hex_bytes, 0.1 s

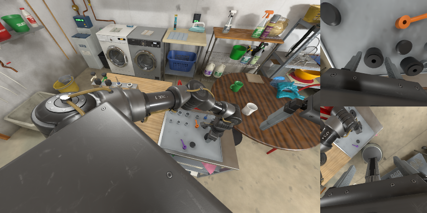R 303 235 81, 0 100 0, 75 0 -67, 110. L 336 712 276, 0 100 0, 52 0 85, 67. Base. Head 42 53. Camera 1594, 0 80 60, 100 0 0

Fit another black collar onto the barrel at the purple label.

800800800800800800000800800800800800800943800800800800800
